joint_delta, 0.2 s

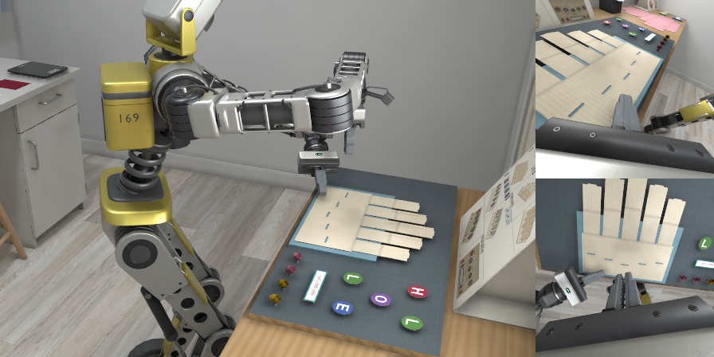R joints 102 36 -94 99 -82 91 -105, 452 -135 216, 3 -1 -100, -20 -98 1, 4. L joints 47 28 -66 82 -68 54 -75, 432 -33 50, -14 -87 -47, -99 15 0, 0. Torso joints 390. Base. Camera -120 -1441 817, 24 86 -44, 97 -26 3

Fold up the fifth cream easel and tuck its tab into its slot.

R477550469484465466477503 L500501500501499500502500 B500500500
